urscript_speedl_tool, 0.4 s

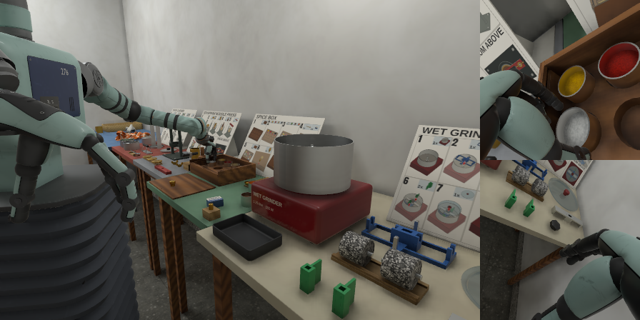R -159 103 228, 0 100 0, 99 0 10, 81, tips 13 -10 103, 18 89 104, 3 90 105. L -147 310 1244, 0 100 0, -41 0 -91, 33, tips 13 -8 104, 13 -71 105, 6 -36 61. Base. Camera 364, -1 24 97, 100 2 0

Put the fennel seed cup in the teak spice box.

speedl(in_tool([0.000, 0.000, 0.000, 0.00, 0.00, 0.00]), a=5) # right
rq_move(0) # right
set_thumb([0.000, 0.000, 0.000]) # right
set_index([0.000, 0.000, 0.000]) # right
set_middle([0.000, 0.000, 0.000]) # right
speedl(in_tool([0.083, 0.039, -0.098, 0.00, 0.09, 0.06]), a=5) # left
rq_move(134) # left
set_thumb([-0.001, 0.010, 0.000]) # left
set_index([0.000, -0.010, 0.000]) # left
set_middle([0.000, 0.000, 0.000]) # left
set_base([0.000, 0.000, 0.000])
